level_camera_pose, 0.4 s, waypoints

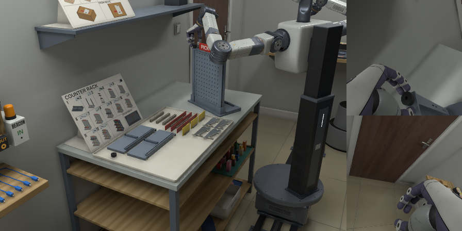R 921 396 2423, -4 100 0, -50 -2 86, 17, tips 15 31 125, 24 63 125, 6 63 126, -10 40 66, -22 39 59. L 126 420 2027, 0 100 0, 70 0 -72, 30, tips 16 -25 124, 24 -69 126, 6 -70 126, -10 -41 60, -22 -41 54. Base. Camera 791, -1 40 92, 100 2 0
R730599856496600500450498586017t500500500i500500500m500500500r500500500l500500500 L532605757500600500570500428030t500500500i500500500m500500500r500500500l500500500 B500500500

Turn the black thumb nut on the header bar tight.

Rt500500499r500500499 L531605757501600500600499510030t499500500m500500499r500501505l501502504
